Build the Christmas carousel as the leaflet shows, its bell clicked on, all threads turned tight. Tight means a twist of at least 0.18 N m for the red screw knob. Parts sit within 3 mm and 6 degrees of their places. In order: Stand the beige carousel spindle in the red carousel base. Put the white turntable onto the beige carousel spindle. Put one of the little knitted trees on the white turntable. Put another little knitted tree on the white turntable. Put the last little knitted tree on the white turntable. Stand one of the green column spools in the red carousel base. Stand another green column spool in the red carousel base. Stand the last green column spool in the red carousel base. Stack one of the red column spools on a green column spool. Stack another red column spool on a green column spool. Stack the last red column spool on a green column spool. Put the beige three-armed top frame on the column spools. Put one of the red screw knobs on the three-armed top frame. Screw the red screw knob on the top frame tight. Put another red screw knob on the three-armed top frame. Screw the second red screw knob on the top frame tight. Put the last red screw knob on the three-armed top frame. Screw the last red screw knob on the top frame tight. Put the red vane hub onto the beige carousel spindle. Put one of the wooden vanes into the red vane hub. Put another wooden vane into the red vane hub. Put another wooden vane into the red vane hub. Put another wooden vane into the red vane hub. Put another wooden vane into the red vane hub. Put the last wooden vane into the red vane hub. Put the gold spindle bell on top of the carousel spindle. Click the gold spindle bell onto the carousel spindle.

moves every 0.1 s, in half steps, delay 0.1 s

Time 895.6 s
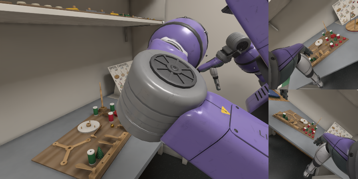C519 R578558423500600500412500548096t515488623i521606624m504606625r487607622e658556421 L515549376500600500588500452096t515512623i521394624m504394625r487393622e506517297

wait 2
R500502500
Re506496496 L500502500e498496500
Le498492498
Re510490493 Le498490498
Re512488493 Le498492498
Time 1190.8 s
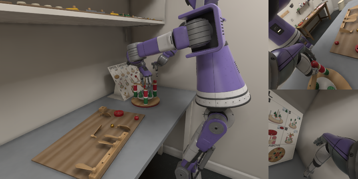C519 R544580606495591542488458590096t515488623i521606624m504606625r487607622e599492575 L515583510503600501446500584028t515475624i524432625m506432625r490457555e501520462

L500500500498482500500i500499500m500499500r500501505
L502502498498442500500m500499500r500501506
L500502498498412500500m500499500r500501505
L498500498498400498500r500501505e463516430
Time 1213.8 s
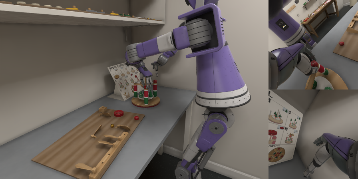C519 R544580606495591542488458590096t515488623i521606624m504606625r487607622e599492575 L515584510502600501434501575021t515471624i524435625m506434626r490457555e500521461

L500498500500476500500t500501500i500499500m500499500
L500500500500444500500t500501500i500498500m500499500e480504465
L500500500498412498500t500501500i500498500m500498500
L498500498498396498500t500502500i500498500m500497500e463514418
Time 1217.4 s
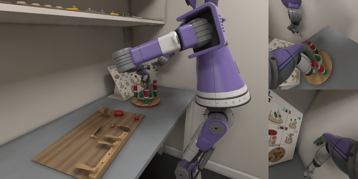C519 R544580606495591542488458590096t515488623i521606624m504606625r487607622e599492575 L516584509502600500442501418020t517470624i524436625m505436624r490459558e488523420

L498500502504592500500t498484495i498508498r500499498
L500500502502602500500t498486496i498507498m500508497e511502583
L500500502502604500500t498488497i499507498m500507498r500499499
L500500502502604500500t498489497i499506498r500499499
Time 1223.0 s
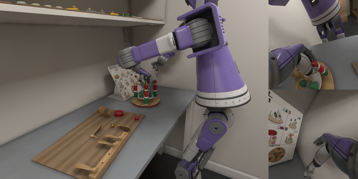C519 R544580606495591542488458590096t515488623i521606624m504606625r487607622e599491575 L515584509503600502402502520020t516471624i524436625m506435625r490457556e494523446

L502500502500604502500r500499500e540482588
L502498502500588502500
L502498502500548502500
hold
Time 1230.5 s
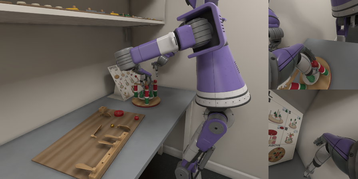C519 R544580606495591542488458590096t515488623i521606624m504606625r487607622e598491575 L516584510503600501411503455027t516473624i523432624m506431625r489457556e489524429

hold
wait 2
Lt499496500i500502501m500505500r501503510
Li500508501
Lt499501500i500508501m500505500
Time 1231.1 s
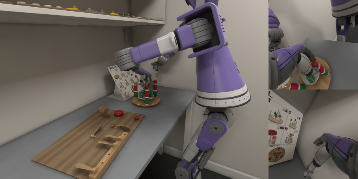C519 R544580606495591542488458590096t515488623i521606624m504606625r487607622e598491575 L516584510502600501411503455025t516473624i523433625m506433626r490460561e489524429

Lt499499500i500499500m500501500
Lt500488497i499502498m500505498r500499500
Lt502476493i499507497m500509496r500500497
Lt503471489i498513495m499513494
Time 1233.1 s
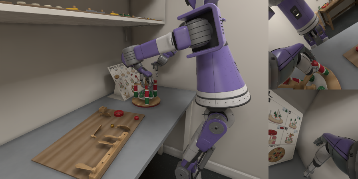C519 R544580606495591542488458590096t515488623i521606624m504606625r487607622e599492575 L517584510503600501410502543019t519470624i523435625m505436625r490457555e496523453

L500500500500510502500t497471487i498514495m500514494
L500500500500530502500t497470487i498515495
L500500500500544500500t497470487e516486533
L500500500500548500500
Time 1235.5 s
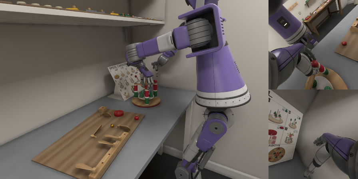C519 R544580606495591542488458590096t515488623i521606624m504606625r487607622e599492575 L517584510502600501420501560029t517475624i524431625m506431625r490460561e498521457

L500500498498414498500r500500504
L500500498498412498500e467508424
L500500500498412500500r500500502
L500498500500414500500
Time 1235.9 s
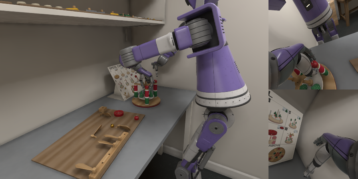C519 R544580606495591542488458590096t515488623i521606624m504606625r487607622e599492575 L517584510502600500400502499030t516476624i524431625m506431625r490460565e492523442

L500498498500434498500
L500500498500468498500
hold
L500500502
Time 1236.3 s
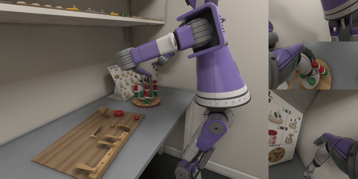C519 R544580606495591542488458590096t515488623i521606624m504606625r487607622e599492575 L517584509502600500405502469030t516476624i524431625m506431625r490460566e490525433

L500500500502500500500
hold
hold
Lt499495500i500504500m500505500
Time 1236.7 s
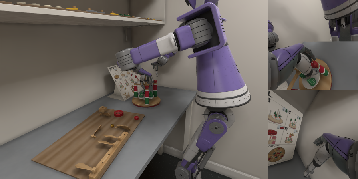C519 R544580606495591542488458590096t515488623i521606624m504606625r487607622e599492575 L517584509502600501405502469030t516476624i524431625m506431625r490460566e490525433

Lt499490500i500510500
Lt500493500m500505500
Lt500501500i500502500m500501500
Lt501487496i498504498m500506497r500500499
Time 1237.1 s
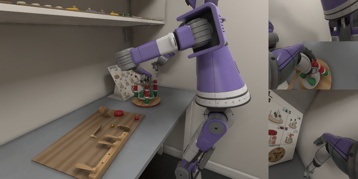C519 R544580606495591542488458590096t515488623i521606624m504606625r487607622e599492575 L517584510502600501405502469022t515473625i524436625m506435625r490460566e490525433

Lt503474491i498510496m500512495r500500497
Lt504465485i497515494m499516492
Lt504467486m499515493r500500497
L500498500500510500500t504467486i497516494m499516493r500500497
L500498502500530500500
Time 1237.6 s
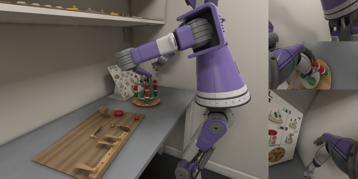C519 R544580606495591542488458590096t515488623i521606624m504606625r487607622e599492575 L517584509502600501404502472019t515470624i523436625m506436625r490460562e490525434

L500500502500544500500r500500497e509492544
L500500500500546500500
L500498500502546500500t499468486m500514494r500499497
L502498498502548500500
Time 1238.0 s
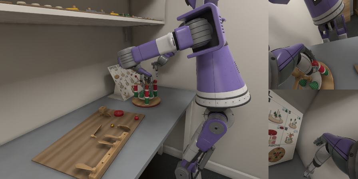C519 R544580606495591542488458590096t515488623i521606624m504606625r487607622e599492575 L517584510503600501400503506018t522470624i523435625m505438624r490459559e493524443

L500498498500536502500t494468486r500499498
L500498498500518502500
L500498500500506500500t490469487i498518494m500511495r500499499
L500500500500500500500
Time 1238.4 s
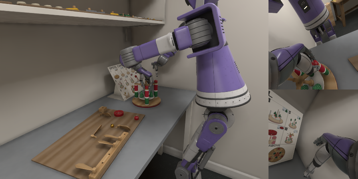C519 R544580606495591542488458590096t515488623i521606624m504606625r487607622e599492575 L517584510503600501402502522018t523469624i523435625m505439624r490458557e494524447

Lt489469486r500499499
hold
Lt488469486
hold
Lt487469486
L502500500500506500500
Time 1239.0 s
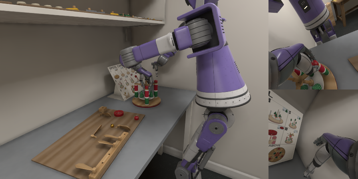C519 R544580606495591542488458590096t515488623i521606624m504606625r487607622e599492575 L516584509502600501402502521018t522469624i523435625m505439625r490457556e494524447

L502500500500514500500t486469486i499518494
L500500502500514500500
L500500502500494500500
Lt489469486i497515494m501515493
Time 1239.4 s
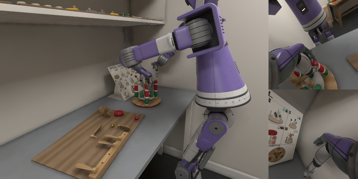C519 R544580606495591542488458590096t515488623i521606624m504606625r487607622e599492575 L516584509503600501403502523017t508468623i526436625m505437625r490457556e494524448

Lt500472488
Lt518479492i496516495m500513494
L498500500t515488497
Lt511489497i498506499m499511496
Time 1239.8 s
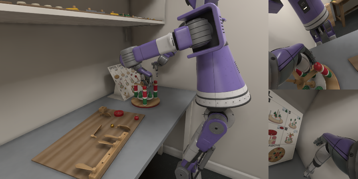C519 R544580606495591542488458590096t515488623i521606624m504606625r487607622e599492575 L517584509503600501403502522000t507449616i523448622m507442624r490457556e494524447

R496486496 Lt509496498i499502499m498508496r500500501
R491462489 Lt506511503i501491502m499498499r500501505
R482444473 Lt505528506i502482503m500487501r500503507
R471432456 Lt502531506m500484502r500501506
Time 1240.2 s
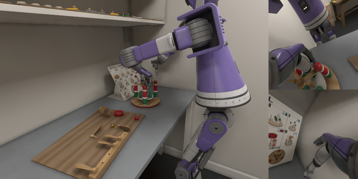C519 R542572603494591542488458590096t515488623i521606624m504606625r487607622e600487575 L517584510503600501403503522000t511454618i523440624m507438624r490459560e494524447

R460432438 Lt504532506i500486502r500501506
R451436427 Lt506525503
R449450423 L498496500t508516501i500496500
R447462421 L500484506t505506501
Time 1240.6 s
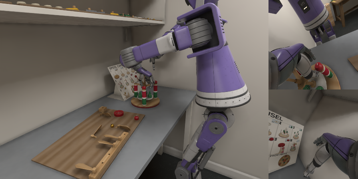C519 R533559588494591542488458590096t515488623i521606624m504606625r487607622e592480571 L516584510503600501403502522048t516489624i523427626m507426626r490460566e494524447

R456486433 L503476512t500494501m500500499
R469516452500502500500 L503474512t497490500
R482524473 L498474498500496500500t497491500
R493512490 L490474475500490500500
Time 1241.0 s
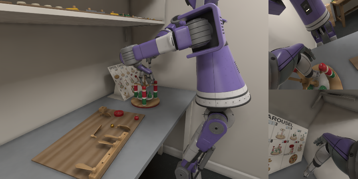C519 R526560577495591542489458590096t515488623i521606624m504606625r487607622e580482567 L517578511502600501402502521042t515483624i524426625m507426625r490460566e494521448

L479488447500484500500
L469510424500476500500t500499500e472498404
L464528412500468500500
L464536410498464500500
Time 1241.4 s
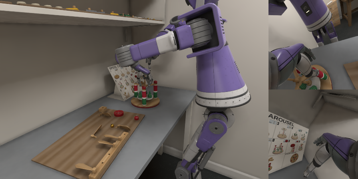C519 R525560577495591542489458590096t515488623i521606624m504606625r487607622e580482567 L511579496501600501400501503040t515481625i524426625m507426625r490460566e488521428

L469542418498464500500
L469544420498462500500
L469550422500462500500e510504401
R500500500 L469554424500462502500
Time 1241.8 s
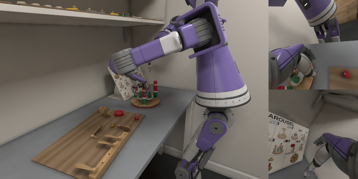C519 R525560577495591542489458590096t515488623i521606624m504606625r487607622e580482567 L504589478501600501403501475040t515480624i524426625m507426625r490460566e489523405

L471560424498464502500
L471562430500468500500
L476564441500474500500
L483560459500482500500
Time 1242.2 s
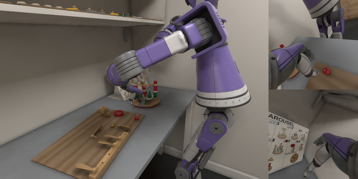C519 R525560577495591542489458590096t515488623i521606624m504606625r487607622e580482567 L498603463500600500412500452040t515480624i524426625m507426625r490460566e494526390

L491540481500490502500
hold
L500502500
hold
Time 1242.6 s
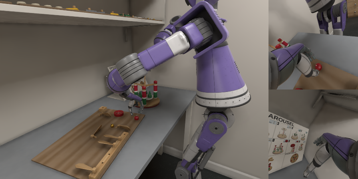C519 R525560577495591542489458590096t515488623i521606624m504606625r487607622e580482567 L497608460499600500415500448040t515480624i524426625m507426625r490460566e495527389

hold
L502510500498500498500
L502526500
L502538500
L500538500
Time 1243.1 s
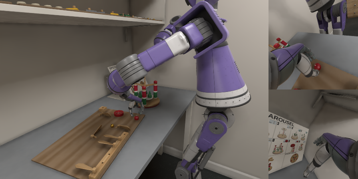C519 R525560577495591542489458590096t515488623i521606624m504606625r487607622e580482567 L497612460500600500415500448040t515480624i524426625m507426625r490460566e496530391

L500528500e499508512
L500512500
hold
hold
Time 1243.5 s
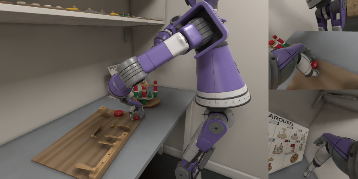C519 R525560577495591542489458590096t515488623i521606624m504606625r487607622e580482567 L497617460500600500415500448040t515480624i524426625m507426625r490460566e496531392

Lt500497500i500503500m500503500
Lt500495500i500505500m500505500
Lt500495500
Lt500495500i500505500m500505500
Lt500496500i500505500m500505500
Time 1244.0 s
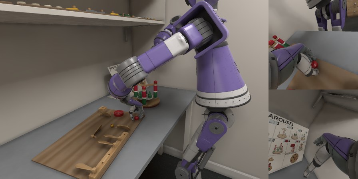C519 R525560577495591542489458590096t515488623i521606624m504606625r487607622e580482567 L497617460500600500415500448030t515476625i524431625m507430625r490460566e496531392

Lt500495500i500505500m500505500
Lt500495500i500505500m500505500
Lt499500500i500503500m499500500
Lt500495498m500502499r500500499
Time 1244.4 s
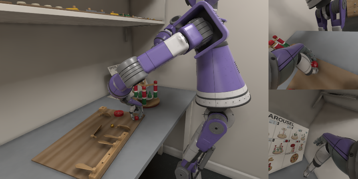C519 R525560577495591542489458590096t515488623i521606624m504606625r487607622e580482567 L497617460500600500415500448023t515473625i524436626m507435626r490460566e496531392

Lt501489497i499503499m500504498r500500497
L500498500t502485496i499505498m500506497
L500488500t501487497r500500497
L500476500t501487497i499507498m499507498r500500497
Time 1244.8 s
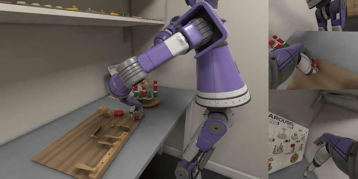C519 R525560577495591542489458590096t515488623i521606624m504606625r487607622e580482567 L497616460500600500415500448021t515471624i524436625m506435625r490460563e496530391

L500472500r500500497
L500470502m500507498r500500497
L500466500
L500462500r500499497
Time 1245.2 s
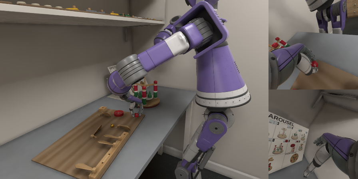C519 R525560577495591542489458590096t515488623i521606624m504606625r487607622e580482567 L497610460500600500415500448021t515471624i524437625m506435625r490460560e495527389

L500462500
L500466500
L500478500r500499498
hold
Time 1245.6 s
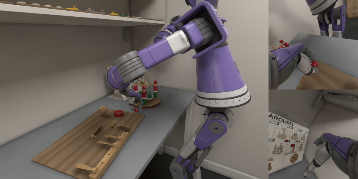C519 R525560577495591542489458590096t515488623i521606624m504606625r487607622e580482567 L497602460500600500415500448021t515471624i524437625m506435625r490459557e495524387

hold
hold
B502497500
B509490500
B516482501
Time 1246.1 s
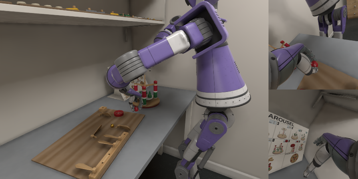C519 R525560577495590542489457590096t515488623i521606624m504606625r487607622e580482569 L497602461500600500415500448021t515471624i524437625m506435625r490458556e495524389

B520477501
B520477501
B516481501
B508491501
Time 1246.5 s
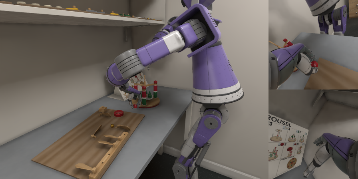C519 R523560591495591542489458590096t515488623i521606624m504606625r487607622e577482582 L495602474500600499415500448021t515471624i524437625m506435625r490458556e493524401

hold
hold
hold
hold
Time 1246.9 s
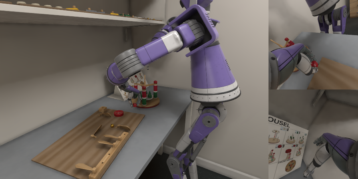C519 R523560591495591542489458590096t515488623i521606624m504606625r487607622e577482582 L495602474500600500415500448021t515471624i524437625m506435625r490458556e493524402

hold
hold
hold
L501480510500496500500
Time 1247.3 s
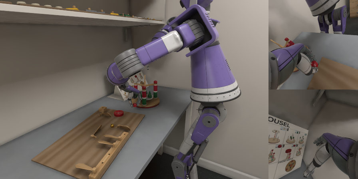C519 R523560591495591542489458590096t515488623i521606624m504606625r487607622e577482582 L495602475500600500415500448021t515471624i524437625m506435625r490458556e493524402

L502460528500492500500
L501450550500486500500
L504450568500480500500
L503450584502474500500
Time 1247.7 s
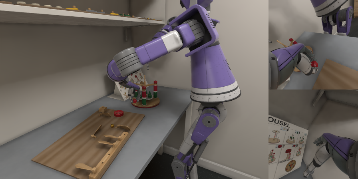C519 R523560591495591542489458590096t515488623i521606624m504606625r487607622e577482582 L495594482500600500419500441021t515471624i524437625m506435625r490458556e491523405

L504454590502470498500
L504460592502468498500e481492551
L504464594502466500500
L506466596502464500500
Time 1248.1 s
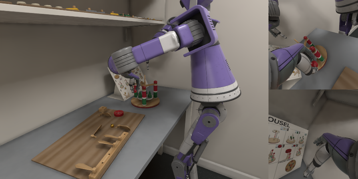C519 R523560591495591542489458590096t515488623i521606624m504606625r487607622e577482582 L496584502501600500435501424021t515471624i524437625m506435625r490458556e487521417

L504470596502466500500
L504474598502468500500
L504480596500470500500
L504488594500472500500e499492576
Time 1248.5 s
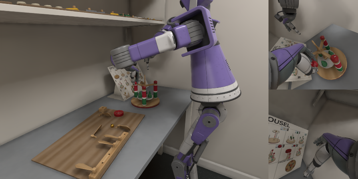C519 R523560591495591542489458590096t515488623i521606624m504606625r487607622e577482582 L497578524501600501456501410021t515471624i524437625m506435625r490458556e485521432

L504496592502476502500e503494576
L502512570502482502500e508504560
L503524546502488500500
L501518520
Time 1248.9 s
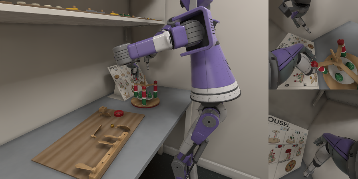C519 R523560592495591542489458590096t515488623i521606624m504606625r487607622e577482582 L497578541501600501471501404021t515471624i524437625m506435625r490458556e486521446

L500508504
L500502500500500502500
L500500500
hold
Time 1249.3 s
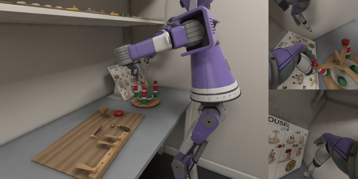C519 R523560591495591542489458590096t515488623i521606624m504606625r487607622e577482582 L498580543501600501473502404021t515471624i524437625m506435625r490458556e486522447

hold
L498506498502500498500
L498510500
L500512500
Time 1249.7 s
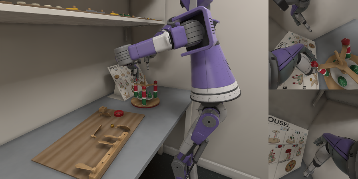C519 R523560591495591542489458590096t515488623i521606624m504606625r487607622e577482582 L497581543501600502473502404021t515471624i524437625m506435625r490458556e487522446

L500512500
hold
hold
L500500500
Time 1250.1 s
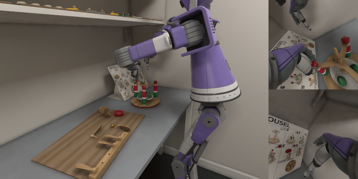C519 R523560591495591542489458590096t515488623i521606624m504606625r487607622e577482582 L497582543501600502472503404021t515471624i524437625m506435625r490458556e487523446

hold
R500496502
R507480510
R511464519
R514456525
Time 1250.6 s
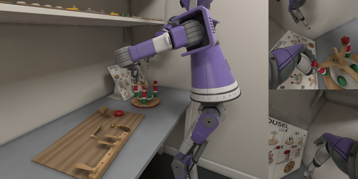C519 R524556594494591542489458590096t515488623i521606624m504606625r487607622e581479583 L497582543502600502472503404021t515471624i524437625m506435625r490458556e487523446

R514458523
R509474513
hold
hold
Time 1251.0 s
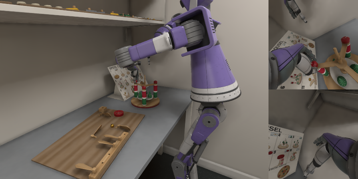C519 R526550597495591542489458590096t515488623i521606624m504606625r487607622e586476584 L497582543502600502473503404021t515471624i524437625m506435625r490458556e487523446

hold
L500502500
L500506500500504500500
L500506500500532500500
L498504500500564502500
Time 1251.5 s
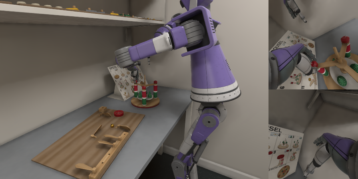C519 R526550597495591542489458590096t515488623i521606624m504606625r487607622e586476584 L497583543502600502468503405021t516471624i524436625m506435625r490458556e487524448

L500504500500582502500
L500502500502588502500
L500502500502592502500t499488497i498507498r499499500
L500504500500592502500
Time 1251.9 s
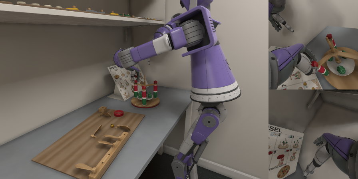C519 R526550597495591542489458590096t515488623i521606624m504606625r487607622e586476584 L497583543502600503419503441021t516471624i524436625m506435625r490458556e493525463

L502502500500564502500
L502502500500528502500
hold
hold
